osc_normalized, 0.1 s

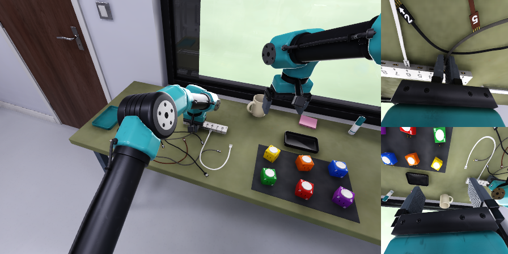R 591 -274 291, 0 0 -100, 0 100 0, 94. L 784 1 17, 4 -2 -100, 33 94 0, 9. Camera 87 -1 676, 73 2 -68, 3 -100 -1

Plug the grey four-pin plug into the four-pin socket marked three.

[0.000, 0.000, 0.000, 0.000, 0.000, 0.000, -1.00, 0.006, -0.002, 0.000, 0.000, 0.000, 0.000, 1.00]
